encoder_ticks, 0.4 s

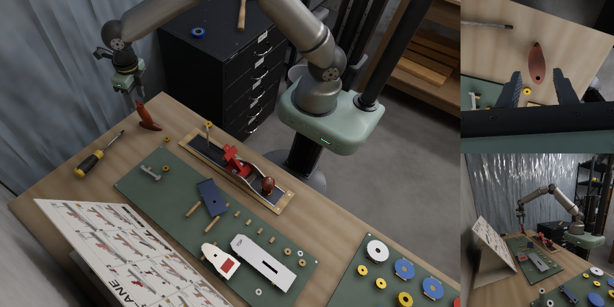R joints 49 39 10 79 -7 63 30, 483 -411 950, 0 0 -100, -93 -36 0, 44. Torso joints 482. Base. Camera 846 237 1639, -46 -34 -82, -62 78 3
2605,2491,2157,2945,1973,2759,2392,44,482,0,0,2048

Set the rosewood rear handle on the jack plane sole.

2600,2506,2151,2973,1972,2716,2400,44,482,0,0,2048
